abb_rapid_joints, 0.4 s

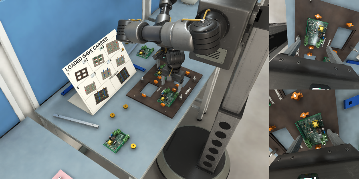R joints 70 5 -120 108 -66 -28 -66, 325 -73 37, 0 0 -100, 98 -21 0, 87. L joints 73 -7 -129 132 -73 -37 133, 216 95 85, 0 0 -100, 99 -11 0, 90. Torso joints 920. Base. Camera -65 1007 1049, 34 -60 -73, -88 -48 -1
T_ROB_R: MoveAbsJ [70.3,5.4,-119.6,108.3,-65.5,-28.1,-66.2], vmax, fine, tool0;
T_ROB_R: g_MoveTo 87.0;
T_ROB_L: MoveAbsJ [73.3,-6.5,-128.9,132.0,-73.2,-36.6,132.6], vmax, fine, tool0;
T_ROB_L: g_MoveTo 89.5;
Set_torso [919.6];
Set_base [0.0,0.0,0.0];

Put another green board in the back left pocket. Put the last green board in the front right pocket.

T_ROB_R: MoveAbsJ [78.5,9.4,-115.5,115.8,-69.6,-21.7,-64.6], vmax, fine, tool0;
T_ROB_L: MoveAbsJ [74.6,3.5,-130.1,135.9,-71.4,-39.7,125.2], vmax, fine, tool0;
T_ROB_L: g_MoveTo 98.1;
